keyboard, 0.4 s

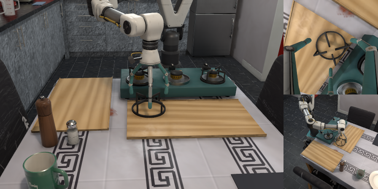R 33 481 973, 0 100 0, -1 0 100, 154, tips 0 -83 199, 72 42 199, -72 42 199. Base. Camera 549, 0 44 90, 100 -1 0

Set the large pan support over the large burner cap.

> f36
